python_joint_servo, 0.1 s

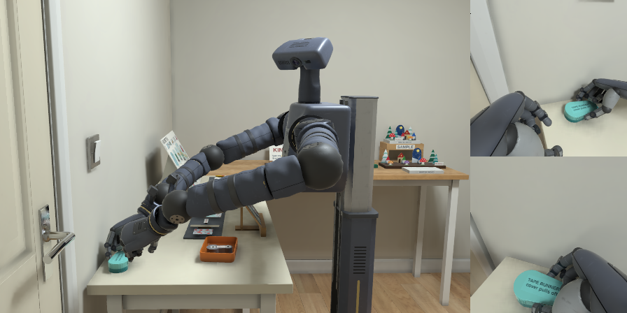R joints 70 -9 -94 56 -143 37 -81, 608 244 22, -1 58 -81, 100 4 2, 23, tips 19 21 124, 16 74 125, 6 45 63, -10 43 56, -22 42 51. L joints 80 84 -99 98 124 -28 4, 524 370 96, 3 -61 -79, -100 -5 0, 19, tips 15 -23 124, 15 -71 125, 6 -44 74, -10 -40 66, -21 -39 60. Torso joints 673. Base. Camera 299 1406 500, -1 -99 -16, -100 1 0
right.servo_j([1.216, -0.151, -1.647, 0.980, -2.494, 0.651, -1.422])
right.gripper.move(0.023)
right.move_thumb(0.019, 0.021, 0.124)
right.move_index(0.016, 0.074, 0.125)
right.move_middle(0.006, 0.045, 0.063)
right.move_ring(-0.010, 0.043, 0.056)
right.move_little(-0.022, 0.042, 0.051)
left.servo_j([1.398, 1.461, -1.730, 1.705, 2.166, -0.481, 0.065])
left.gripper.move(0.019)
left.move_thumb(0.015, -0.023, 0.124)
left.move_index(0.015, -0.071, 0.125)
left.move_middle(0.006, -0.044, 0.074)
left.move_ring(-0.010, -0.040, 0.066)
left.move_little(-0.021, -0.039, 0.060)
torso.move(0.673)
base.move(0.000, 0.000, 0.000)

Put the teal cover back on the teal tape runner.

right.servo_j([1.237, -0.142, -1.641, 1.013, -2.479, 0.686, -1.419])
right.gripper.move(0.008)
right.move_thumb(0.020, 0.062, 0.108)
right.move_index(0.021, 0.032, 0.107)
right.move_ring(-0.011, 0.042, 0.056)
right.move_little(-0.021, 0.041, 0.052)
left.servo_j([1.401, 1.464, -1.730, 1.711, 2.160, -0.481, 0.071])
left.move_thumb(0.015, -0.024, 0.124)
left.move_middle(0.006, -0.044, 0.075)
left.move_ring(-0.010, -0.039, 0.065)
